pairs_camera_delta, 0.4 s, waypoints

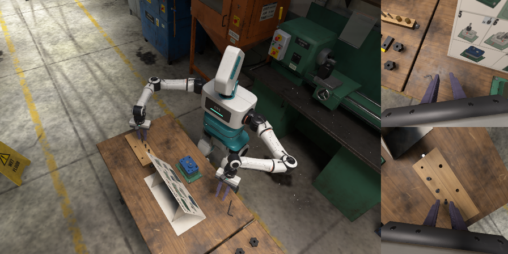R -327 73 1711, -4 66 75, -98 -16 9, 30. L 169 391 1418, -21 84 50, -86 -41 32, 32. Base. Camera 2310, 4 -66 -75

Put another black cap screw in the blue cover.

R: position x=-6 y=+11 z=+16 rotation rx=-0.1 ry=-1.7 rz=-1.2 | L: position x=+0 y=+0 z=+0 | base forward=+0 left=+0 turn_left=+0.0
